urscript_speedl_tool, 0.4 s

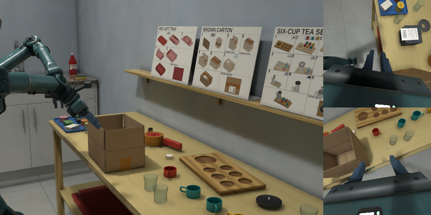R -249 365 1391, 64 74 21, 30 1 -95, 70. L -497 382 1783, -9 83 55, 99 1 15, 19. Base. Camera 616, 0 21 98, 100 -1 0

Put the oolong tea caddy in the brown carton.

speedl(in_tool([0.000, 0.000, 0.000, 0.00, 0.00, 0.00]), a=5) # right
rq_move(92) # right
speedl(in_tool([0.000, 0.000, 0.000, 0.00, 0.00, 0.00]), a=5) # left
rq_move(211) # left
set_base([0.013, 0.172, -0.076])
